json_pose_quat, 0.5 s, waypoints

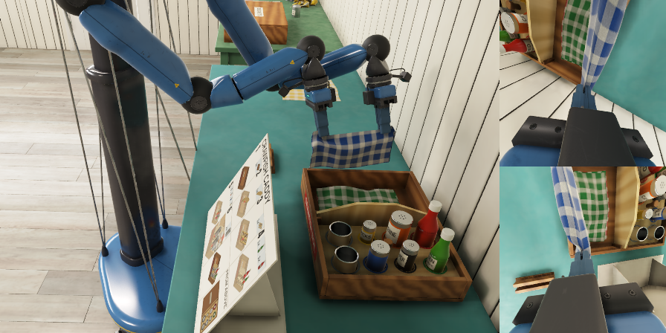R 527 174 208, 33 -6 -94, 67 -69 28, 2. L 655 302 207, 38 -15 -91, -65 66 -38, 2. Base. Camera 963 -802 799, -47 68 -57, 81 59 4
{"right": {"position": [0.527, 0.174, 0.208], "rotation": [0.092, 0.908, 0.382, 0.144], "gripper": 0.002}, "left": {"position": [0.655, 0.302, 0.207], "rotation": [0.146, -0.384, 0.900, -0.148], "gripper": 0.002}, "base": [0.000, 0.000, 0.000]}

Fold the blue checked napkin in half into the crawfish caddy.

{"right": {"position": [0.565, 0.147, 0.207], "rotation": [0.113, 0.921, 0.346, 0.135], "gripper": 0.005}, "left": {"position": [0.703, 0.265, 0.206], "rotation": [0.144, -0.346, 0.912, -0.165], "gripper": 0.005}}
